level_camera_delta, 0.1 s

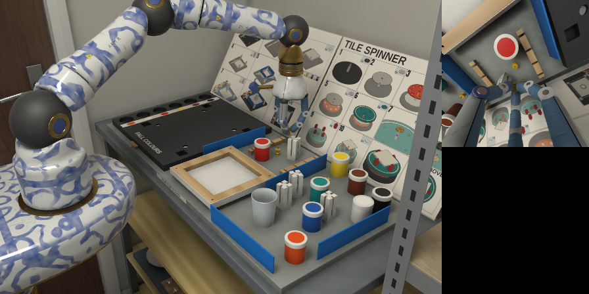R 159 546 1066, 0 100 0, 44 1 90, 8, tips 0 -13 147, 8 5 146, -11 7 148. Base. Camera 644, -1 49 87, 100 3 0

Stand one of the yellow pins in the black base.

R481470519500505500492t500508496i492494495m511492493 B500500500
